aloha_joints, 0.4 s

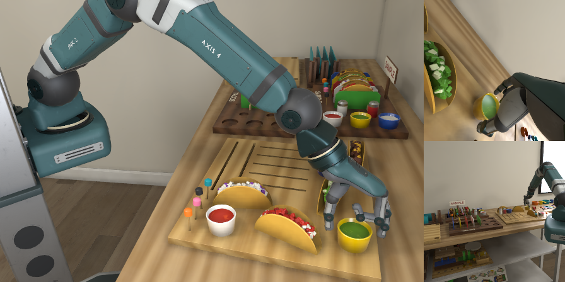R joints 62 49 77 16 -16, 394 -617 55, -13 -10 -99, 65 -76 -1, 48, tips 15 4 124, 15 90 125, 6 44 75. Torso joints 618. Base. Camera -63 -893 495, 47 75 -46, 83 -55 -6
[1.081, 0.858, 1.352, 0.276, -0.276, 0.50, 0.015, 0.004, 0.124, 0.015, 0.090, 0.125, 0.006, 0.044, 0.075, 0.618, 0.000, 0.000, 0.000]

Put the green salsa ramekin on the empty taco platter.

[1.082, 0.866, 1.354, 0.266, -0.276, 0.50, 0.015, 0.004, 0.124, 0.015, 0.090, 0.125, 0.006, 0.044, 0.075, 0.618, 0.000, 0.000, 0.000]
